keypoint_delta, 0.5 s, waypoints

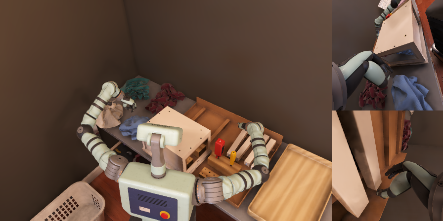R 399 1299 1148, 44 73 52, -80 5 60, 46, tips 13 10 105, 18 69 105, 3 68 105. L -316 1096 1163, 0 100 0, -100 0 6, 0, tips 18 -37 67, 15 -40 104, 5 -37 62. Base. Camera 1373, -6 69 72, 100 9 0

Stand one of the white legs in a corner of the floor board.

R500539500505499498498500503t500500500i500500500m500500500 L500500500t500500500i500501501m499500500 B500500500
